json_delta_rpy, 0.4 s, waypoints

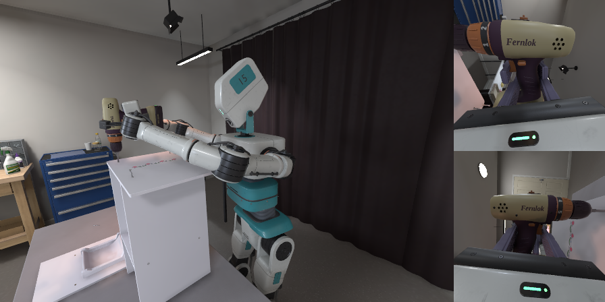R 559 -41 675, 3 100 0, -9 0 -100, 60. L 526 -83 688, -7 -99 10, 16 9 98, 47. Base. Camera 537 785 703, -41 -88 -22, -90 43 -3

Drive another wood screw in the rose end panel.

{"right": {"position": {"x": 5.8, "y": 1.2, "z": -13.3}, "rotation": {"roll": 0.1, "pitch": 2.0, "yaw": -1.1}, "grip": 0.40}, "left": {"position": {"x": 1.1, "y": 3.0, "z": -5.3}, "rotation": {"roll": 1.0, "pitch": 1.3, "yaw": -0.5}, "grip": 0.29}, "base": {"forward": -0.2, "left": 0.1, "turn_left": 0.0}}
